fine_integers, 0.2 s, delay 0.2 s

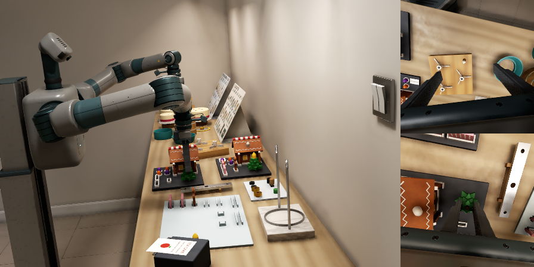R 543 -48 71, 0 0 -100, -5 -100 0, 29. L 553 451 226, 0 0 -100, -28 96 0, 128. Base. Camera 411 -1873 643, 10 97 -23, 99 -13 -8
54275,-4762,7084,31383,-829,29,2882,55301,45078,22560,4404,-31078,46,12800,0,0,0

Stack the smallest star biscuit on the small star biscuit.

54321,-4762,6997,31381,-832,43,4380,55299,45092,22555,4405,-31078,37,12800,-2,8,6
